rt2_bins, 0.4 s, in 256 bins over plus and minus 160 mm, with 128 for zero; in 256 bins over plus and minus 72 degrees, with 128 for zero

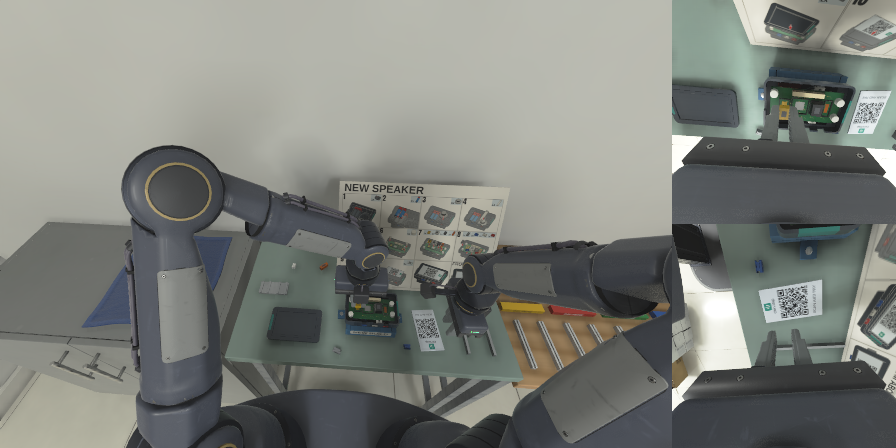R 324 -243 71, 0 0 -100, 100 3 0, 21. L 365 -29 81, 0 0 -100, 0 -100 0, 13. Base. Camera 52 4 695, 68 5 -73, 7 -100 0

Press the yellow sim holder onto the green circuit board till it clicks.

0 128 128 128 128 128 128 207 128 128 119 128 128 127 240 128 128 128
